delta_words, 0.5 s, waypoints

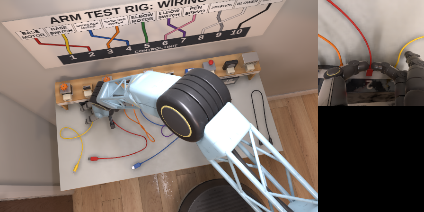R -225 1131 331, -13 99 11, -96 -10 -27, 4, tips 0 -18 157, 30 100 174, 0 10 160, -30 106 171. Base. Camera 1157, 0 96 30, 100 0 0

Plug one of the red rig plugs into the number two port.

R up 6 near 6 tipaway 0 open 18t500493501i500525482m500512500r500518486 B500500499
